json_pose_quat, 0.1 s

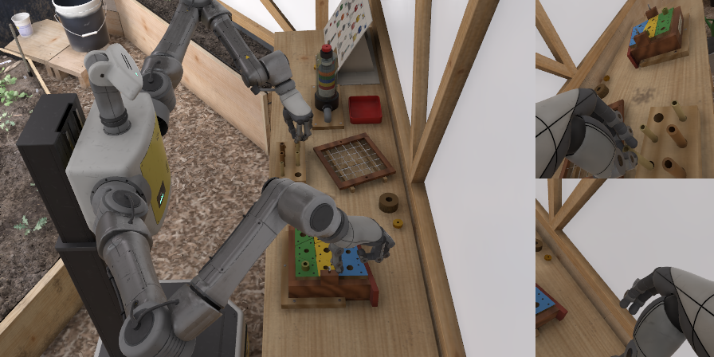R 613 -383 342, 0 0 -100, 94 34 0, 66, tips 12 10 134, 25 92 135, 7 92 135, -11 43 71. L 491 294 108, 0 0 -100, -65 76 0, 3, tips 17 -39 134, 26 -58 135, 6 -59 135, -11 -43 66. Base. Camera 517 -1117 1268, -7 73 -69, 100 3 -7
{"right": {"position": [0.613, -0.383, 0.342], "rotation": [0.002, -0.572, -0.820, -0.001], "gripper": 0.066, "thumb": [0.012, 0.010, 0.134], "index": [0.025, 0.092, 0.135], "middle": [0.007, 0.092, 0.135], "ring": [-0.011, 0.043, 0.071]}, "left": {"position": [0.491, 0.294, 0.108], "rotation": [0.001, -0.345, 0.938, -0.002], "gripper": 0.003, "thumb": [0.017, -0.039, 0.134], "index": [0.026, -0.058, 0.135], "middle": [0.006, -0.059, 0.135], "ring": [-0.011, -0.043, 0.066]}, "base": [0.000, 0.000, 0.000]}

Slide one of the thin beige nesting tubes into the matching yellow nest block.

{"right": {"position": [0.612, -0.383, 0.342], "ring": [-0.011, 0.044, 0.071]}, "left": {"position": [0.491, 0.290, 0.156], "rotation": [0.000, -0.347, 0.938, 0.000], "gripper": 0.000, "thumb": [0.017, -0.045, 0.132], "index": [0.025, -0.054, 0.133], "middle": [0.006, -0.055, 0.133], "ring": [-0.011, -0.043, 0.064]}}
